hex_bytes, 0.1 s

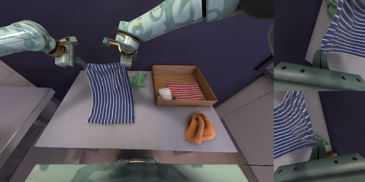R -64 300 427, -19 84 51, 6 -51 86, 2. L -301 299 429, 20 84 50, 8 50 -86, 1. Base. Head 0 52. Camera 1338, 0 79 62, 100 0 0

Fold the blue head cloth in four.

7F38568197EA802800F3080D7B981B82E80780CFFF800800800800800
